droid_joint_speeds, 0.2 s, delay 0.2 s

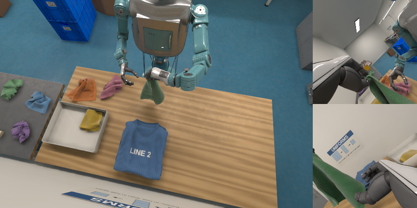R joints -7 14 -8 128 43 -32 57, 448 -96 1001, 36 93 -12, 93 -36 0, 42, tips 15 18 124, 21 75 125, 4 76 125. L joints 83 15 -32 59 109 -92 -54, 535 42 1209, -10 -52 -85, 15 84 -53, 0, tips 16 -44 123, 22 -58 126, 4 -48 122. Torso joints 326. Base. Camera 971 168 1982, -36 -8 -93, -20 98 -1

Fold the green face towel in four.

[0.00, 0.00, 0.00, 0.00, 0.00, 0.00, 0.00, 0.56, 0.000, 0.000, 0.000, 0.000, 0.000, 0.000, 0.000, 0.000, 0.000, 0.00, 0.00, 0.00, 0.00, 0.00, 0.00, 0.00, 1.00, 0.000, 0.000, 0.000, 0.000, 0.000, 0.000, 0.000, 0.000, 0.000, 0.000, 0.000, 0.000, 0.00]
